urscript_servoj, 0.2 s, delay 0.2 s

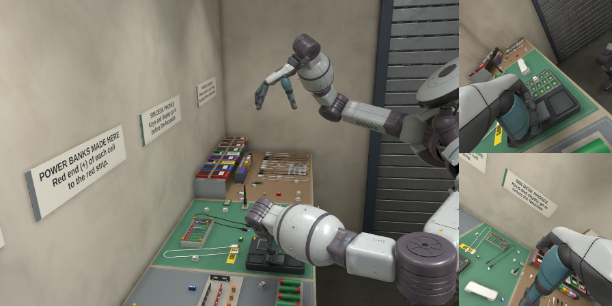R joints 125 37 -51 101 68 -112 51, 721 -152 485, 0 0 -100, 100 0 0, 119, tips 21 -14 152, 30 130 154, 6 130 155. L joints 103 59 -80 96 114 -67 -61, 697 249 37, 0 0 -100, 1 100 0, 0, tips 24 -47 133, 27 -69 134, 9 -54 92. Torso joints 413. Base. Camera 599 1331 773, 20 -93 -31, -98 -20 -4
servoj([2.1761, 0.6419, -0.8851, 1.7696, 1.1854, -1.9588, 0.8973]) # right
rq_move(0) # right
set_thumb([0.021, -0.014, 0.152]) # right
set_index([0.030, 0.130, 0.154]) # right
set_middle([0.006, 0.130, 0.155]) # right
servoj([1.8050, 1.0232, -1.3974, 1.6756, 1.9820, -1.1654, -1.0620]) # left
rq_move(255) # left
set_thumb([0.024, -0.047, 0.133]) # left
set_index([0.027, -0.069, 0.134]) # left
set_middle([0.009, -0.054, 0.092]) # left
set_torso([0.413])
set_base([0.000, 0.000, 0.0000])

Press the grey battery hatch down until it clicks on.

servoj([2.1768, 0.6386, -0.8873, 1.7630, 1.1830, -1.9570, 0.8942]) # right
servoj([1.7900, 1.0192, -1.4027, 1.6677, 1.9741, -1.1552, -1.0726]) # left
set_index([0.026, -0.072, 0.137]) # left
set_middle([0.009, -0.055, 0.092]) # left
set_base([0.000, 0.000, 0.0004])
